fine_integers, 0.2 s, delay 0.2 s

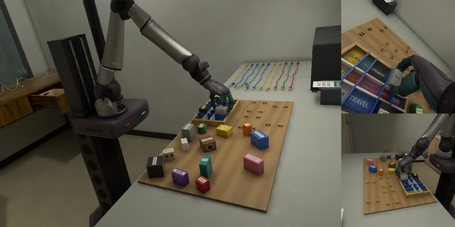R 503 195 844, -1 -1 -100, 100 2 -1, 46, tips 16 16 125, 21 78 126, 4 77 126, -10 40 66, -21 39 60. Base. Camera 861 -785 1300, -49 77 -40, 87 47 -17
50300,19510,84397,-21947,-22470,218,4638,1594,1613,12506,2111,7758,12555,363,7745,12626,-983,4039,6568,-2147,3885,5968,0,0,0

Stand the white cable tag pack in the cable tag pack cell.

50241,19448,83419,-21954,-22467,226,3136,1580,2586,12405,2107,7299,12562,373,7322,12554,-996,4027,6566,-2146,3892,5961,0,4,0
